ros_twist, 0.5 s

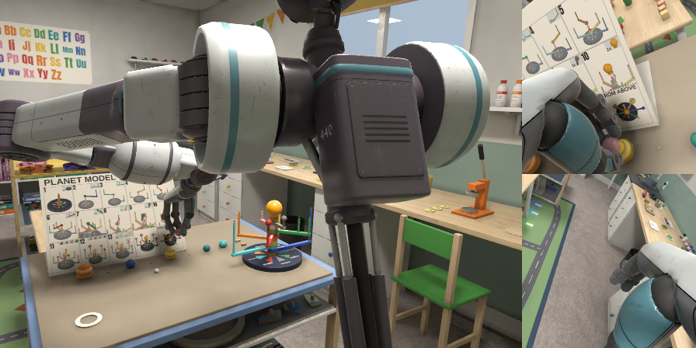R 884 -411 351, 0 0 -100, 100 0 0, 119, tips 21 -14 152, 30 130 154, 6 130 155. L 619 223 117, -1 2 -100, -79 -61 0, 15, tips 22 -39 153, 34 -73 154, 9 -75 155. Camera -546 316 536, 94 -29 -20, -29 -96 3

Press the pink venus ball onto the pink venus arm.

right_twist: {linear: {x: 0.000, y: 0.000, z: 0.000}, angular: {x: 0.00, y: 0.00, z: 0.00}}
right_gripper: {position: 0.119}
right_thumb: {thumb_x: 0.000, thumb_y: 0.000, thumb_z: 0.000}
right_index: {index_x: 0.000, index_y: 0.000, index_z: 0.000}
right_middle: {middle_x: 0.000, middle_y: 0.000, middle_z: 0.000}
left_twist: {linear: {x: 0.021, y: -0.260, z: 0.130}, angular: {x: -0.02, y: 0.01, z: -1.67}}
left_gripper: {position: 0.000}
left_thumb: {thumb_x: 0.000, thumb_y: 0.000, thumb_z: 0.000}
left_index: {index_x: 0.000, index_y: 0.000, index_z: 0.000}
left_middle: {middle_x: 0.000, middle_y: 0.000, middle_z: 0.000}
